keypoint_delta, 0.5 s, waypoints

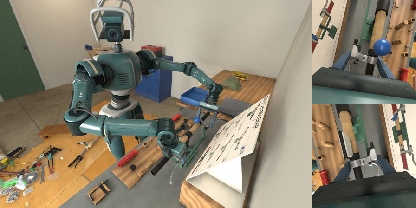R 85 508 432, 25 94 25, 77 -3 -64, 76. L 283 508 671, -25 91 -33, -77 2 64, 76. Base. Camera 656, 0 49 87, 100 0 0

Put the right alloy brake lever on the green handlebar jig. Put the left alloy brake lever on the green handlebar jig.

R500499499487501510512499490 L500501501485500509510500489 B500500500
